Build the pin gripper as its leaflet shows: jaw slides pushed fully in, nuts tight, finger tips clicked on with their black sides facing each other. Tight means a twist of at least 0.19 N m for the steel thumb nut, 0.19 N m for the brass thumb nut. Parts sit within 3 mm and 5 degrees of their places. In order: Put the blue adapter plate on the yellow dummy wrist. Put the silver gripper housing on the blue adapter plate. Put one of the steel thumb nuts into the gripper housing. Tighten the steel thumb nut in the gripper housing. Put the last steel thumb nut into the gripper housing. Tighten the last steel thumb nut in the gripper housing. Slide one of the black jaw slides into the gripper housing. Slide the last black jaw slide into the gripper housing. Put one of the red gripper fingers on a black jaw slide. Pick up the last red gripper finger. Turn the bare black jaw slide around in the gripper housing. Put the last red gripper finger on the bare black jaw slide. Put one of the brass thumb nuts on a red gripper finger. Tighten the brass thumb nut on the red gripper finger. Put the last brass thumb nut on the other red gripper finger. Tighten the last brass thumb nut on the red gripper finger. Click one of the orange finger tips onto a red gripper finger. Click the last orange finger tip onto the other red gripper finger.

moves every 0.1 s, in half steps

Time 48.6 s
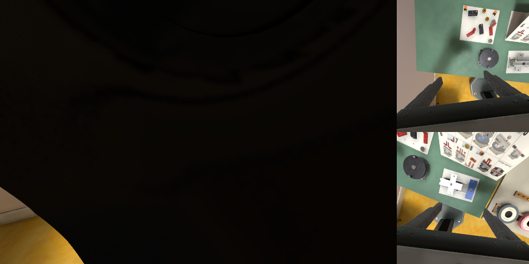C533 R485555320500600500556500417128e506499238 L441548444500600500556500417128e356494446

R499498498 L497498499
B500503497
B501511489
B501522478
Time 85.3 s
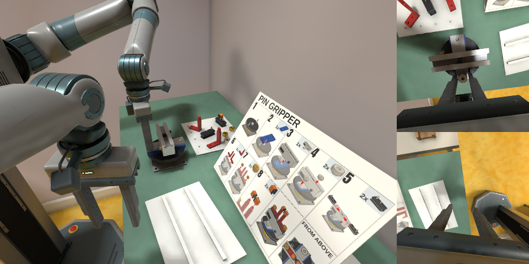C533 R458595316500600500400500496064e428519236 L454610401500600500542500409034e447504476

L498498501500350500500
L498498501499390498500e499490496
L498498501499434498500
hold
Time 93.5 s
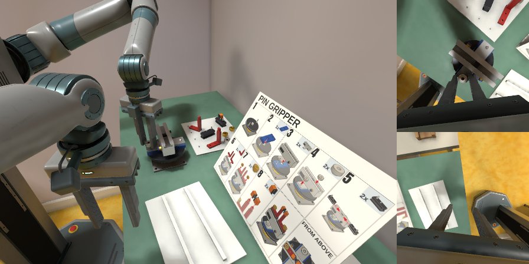C533 R458595316500600500400500496064e428520236 L454610401500600500591500458034e447503475

L498498501500500500466
hold
hold
L498498501
L498498501500508500500
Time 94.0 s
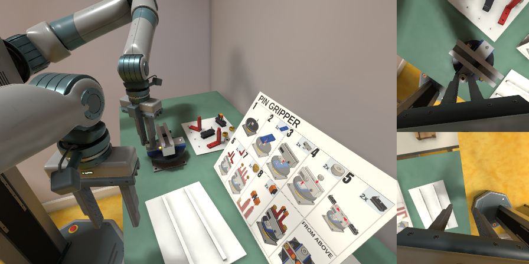C533 R458595316500600500400500496064e428520236 L454610401500600500591500458026e447503475

L498498501500546500500e501504502
L498498501500592500500
L498498501500628500500e502512506
L498498501500646500500
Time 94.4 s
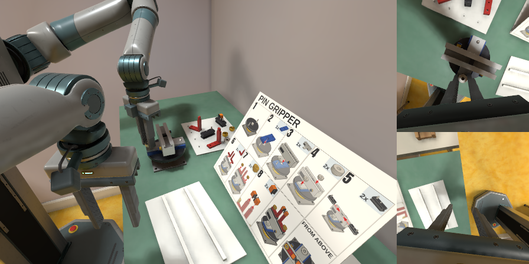C533 R458595316500600500400500496064e428520236 L454610401500600500570500428026e447504476

L498498501500652500500e502512506
L498498501500654500500
L498498501500656500500
L498498501500656500500e502512506
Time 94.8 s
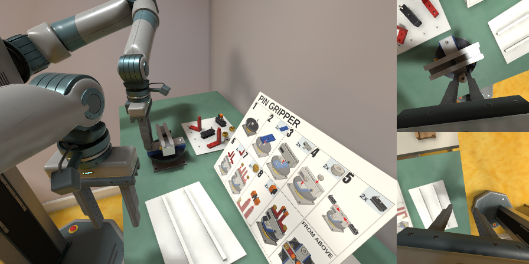C533 R458595316500600500400500496064e428520236 L454610401500600500496500400026e448506477

L498498501500656500500
L498498501500656500500
L498498501500656500500e503512501
L498498501500656500500
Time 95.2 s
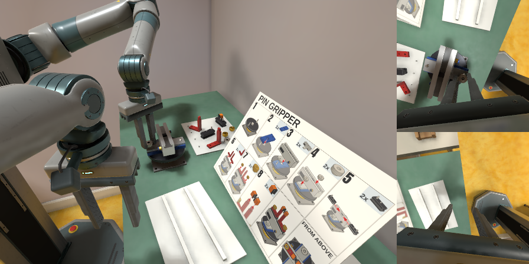C533 R458595316500600500400500496064e428520236 L454610401500600500423500436026e448508478

L498498501500656500500
L498498501500656500500e503512501
L498498501500658500500
L498498501500658500500
